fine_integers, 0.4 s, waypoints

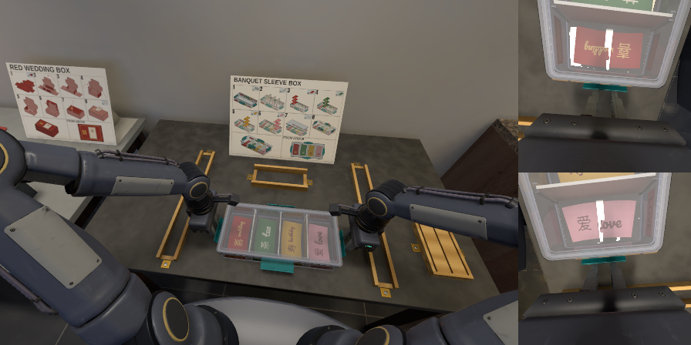R 354 -208 33, 0 8 -100, 100 1 0, 20. L 347 190 34, 0 -8 -100, -100 -2 0, 20. Base. Camera 50 10 655, 65 9 -76, 13 -99 0
35408,-20846,3304,-21681,-21979,-831,2009,34708,18988,3390,22041,-21628,835,2028,0,0,0

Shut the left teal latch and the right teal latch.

35449,-20516,5681,-22008,-22321,-90,2002,34764,18609,5721,22392,-21962,111,2031,41,39,-2
